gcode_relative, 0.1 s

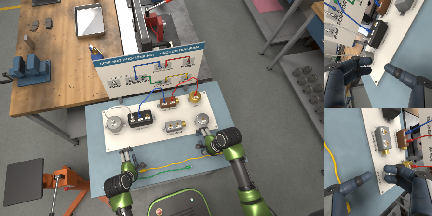R 448 -175 120, 61 17 -78, 79 -20 57, 23, tips 0 -20 129, 12 20 131, -12 20 131. L 484 162 118, 83 -21 -52, -56 -29 -78, 24, tips 0 21 129, 12 -19 130, -12 -20 130. Base. Camera 255 85 1075, 39 -13 -91, -31 -95 0

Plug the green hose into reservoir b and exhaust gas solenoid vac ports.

T1 G91 G1 X-12.0 Y7.4 Z-9.2 A-2.4 B2.0 C0.1 S22.3
T2 G91 G1 X-9.7 Y18.8 Z-8.5 A2.6 B4.0 C-1.7 S23.9
